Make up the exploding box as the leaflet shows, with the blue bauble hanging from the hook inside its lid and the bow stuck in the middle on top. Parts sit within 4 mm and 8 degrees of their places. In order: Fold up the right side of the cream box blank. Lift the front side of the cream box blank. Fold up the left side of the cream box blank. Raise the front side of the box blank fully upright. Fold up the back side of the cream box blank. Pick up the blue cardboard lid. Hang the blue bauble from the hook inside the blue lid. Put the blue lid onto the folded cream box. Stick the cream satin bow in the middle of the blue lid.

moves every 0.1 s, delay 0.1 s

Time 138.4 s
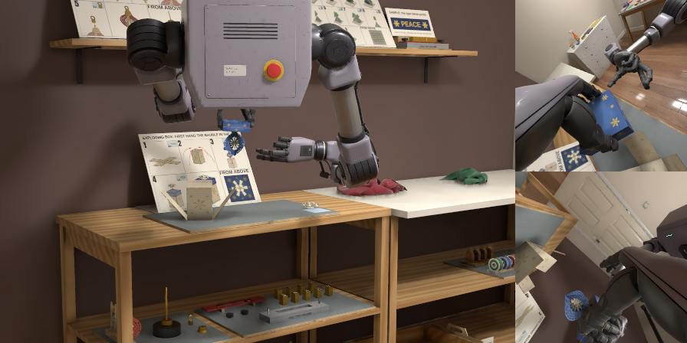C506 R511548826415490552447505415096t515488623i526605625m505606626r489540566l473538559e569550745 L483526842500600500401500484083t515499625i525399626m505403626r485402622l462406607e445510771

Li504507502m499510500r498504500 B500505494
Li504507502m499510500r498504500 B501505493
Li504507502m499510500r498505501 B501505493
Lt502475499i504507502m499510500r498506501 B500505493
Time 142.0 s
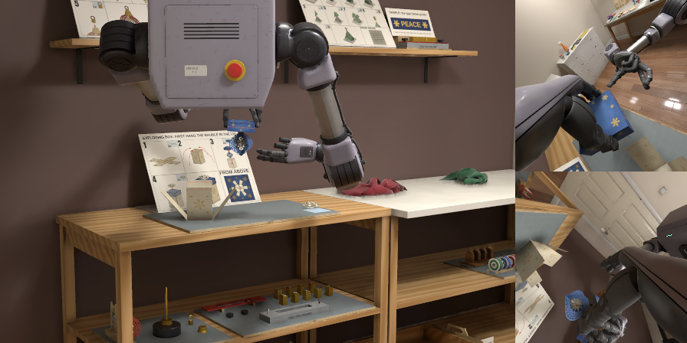C506 R513548822424490564435505424096t515488623i526605625m505606626r489540566l473538559e557550732 L487526842500600500400500500083t515499625i525399626m505403626r485402622l462406607e439510777

Li504507502m499510500r498504500
Li504507502m499510500r498504500
Li504507502m499510500r498504500
Li504507502m499510500r498505501
Lt500475499i504507502m499510500r498506501
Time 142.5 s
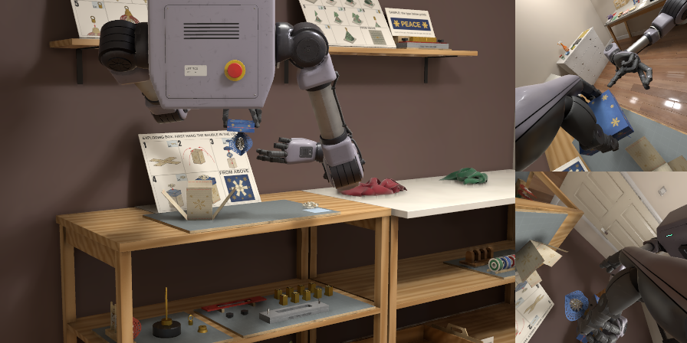C506 R513548822424490564435505424096t515488623i526605625m505606626r489540566l473538559e557550732 L487526842500600500400500500083t515499625i525399626m505403626r485402622l462406607e439510777

Li504507502m499510500r498506501
Rt500496498i501507497m500503498r500500502 Li504507502m499510500r498505501
Rt500487494i502517491m500512493r500503518l500499510 Li504507502m499510500r498505501
Rt500479488i502522486m500520487r498533544l498512535 Li504507502m499510500r498505501
Rt500479486i503522483m500519486r494572542l490552543 Li504507502m499510500r498504501
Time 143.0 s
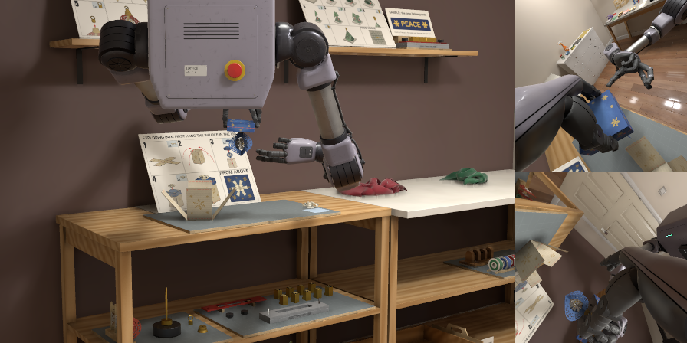C506 R513548822424490564435505424096t515480620i527613621m505613621r489540577l473537565e557550732 L487526842500600500400500500083t515499625i525399626m505403626r485402622l462406607e439510777

Ri502514486m500516487r493586517l483583515 Li504507502m499510500r498504501
Rt500491491m500510491r494560496l485572491 Lt501475499i504507502m499510500r498504500
Rr497528488 Li504507502m499510500r498504500
Rm500502498r499510493l497511490 Li504507502m498510500r498504500
